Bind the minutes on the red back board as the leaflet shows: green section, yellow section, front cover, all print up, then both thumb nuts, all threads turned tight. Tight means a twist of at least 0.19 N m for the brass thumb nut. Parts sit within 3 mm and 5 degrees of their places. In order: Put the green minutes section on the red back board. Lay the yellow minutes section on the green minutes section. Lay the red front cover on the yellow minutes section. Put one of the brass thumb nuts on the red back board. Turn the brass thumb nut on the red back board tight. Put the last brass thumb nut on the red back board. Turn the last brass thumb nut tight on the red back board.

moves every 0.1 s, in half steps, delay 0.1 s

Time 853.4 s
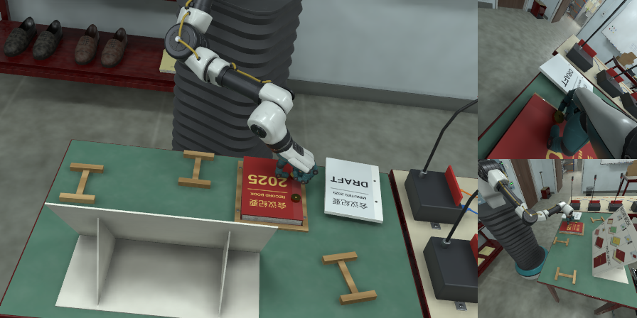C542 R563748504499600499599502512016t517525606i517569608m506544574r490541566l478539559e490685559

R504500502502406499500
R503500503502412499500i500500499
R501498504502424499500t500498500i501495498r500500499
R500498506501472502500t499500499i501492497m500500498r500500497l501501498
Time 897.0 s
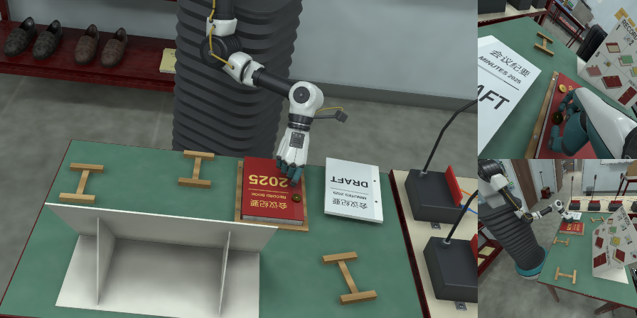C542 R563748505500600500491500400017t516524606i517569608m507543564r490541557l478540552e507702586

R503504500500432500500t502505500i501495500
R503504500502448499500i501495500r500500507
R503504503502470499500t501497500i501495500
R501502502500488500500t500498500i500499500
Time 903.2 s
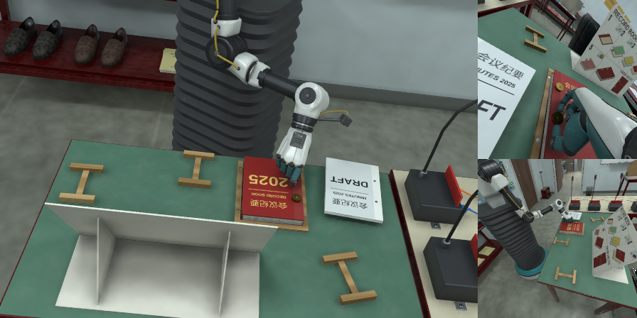C542 R563748506500600500467500406015t513525606i519567607m507543564r490541558l478541552e514702586

hold
hold
R500502500500496500500
R500504500500480500500
R500504500500462500500i500502501
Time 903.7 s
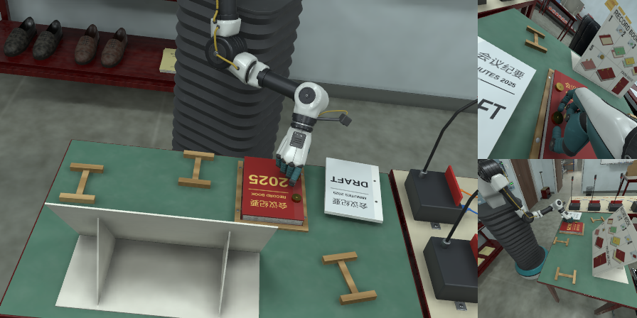C542 R563748505500600500472500404017t512524606i518568607m507543564r490541558l478541552e512702586

R500504500500442500500
R502504499500428500500t505505500i499497501m500500510r500500508l501499507
R503504500500432500500i499496501
R504504502502446499500i500496501
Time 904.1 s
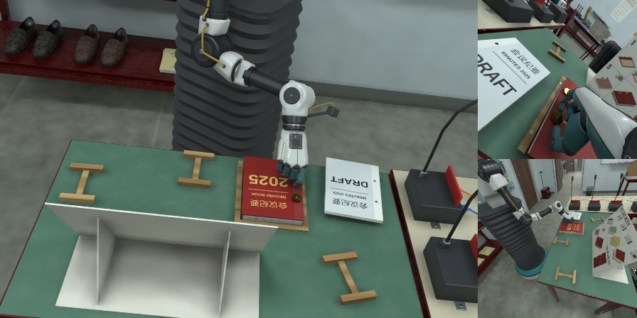C542 R563748505500600500515500401013t516527607i517567607m507543572r490540564l479539558e500701584

R503504503502468499500t501498500i501495501
Ri500495501
Rt500499500i500499500
R501504504500500500500t500503499i500498499m500500499r500500499l500500499
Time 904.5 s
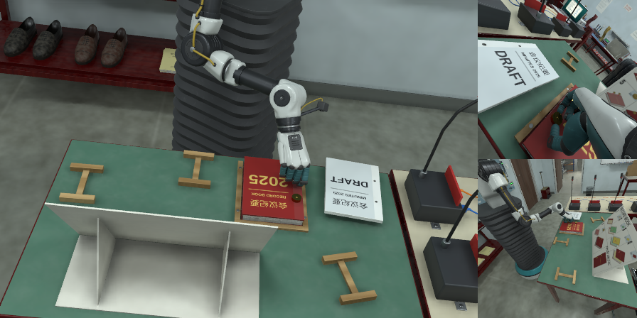C542 R563747505500600500529500404013t517526607i518563608m507543574r490541566l479539559e496700583

Rt501505498i501496497m500500497r500500497l500500497
Rt501506498
Rt501505498i501493497m500500497r500500497
R501502502500518500500t501511496i502488495m500500497r500500497l501501498
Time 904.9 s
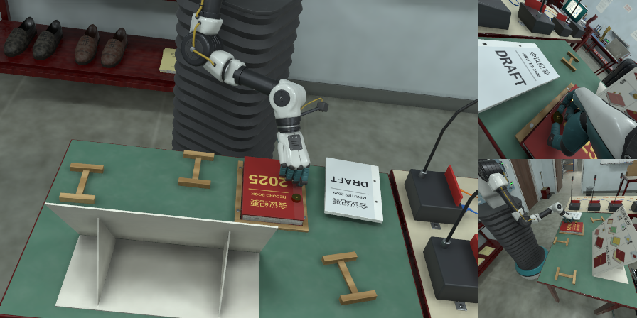C542 R563748505500600500529500404010t517529606i518564607m507543571r490541562l479539557e496700583

R500502503500552500500t502519492i504481490m500500497l501501498
R501504504501578502500t503523488i505477486m500500497r500500497l501501498
R501504504501590502500m500500497l500500498
R503504503498572501500t506523487m500500497r500501497l500500498
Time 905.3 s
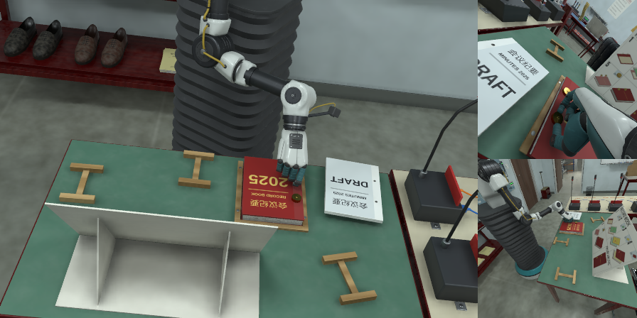C542 R563748505501600501484501401009t512529606i518563608m507543567r490541559l479541554e509702586

R503504503498540501500t508523487m500500497l500500498
R500504503
Rt510523487i505476485m500501498r499501499l500501499
hold
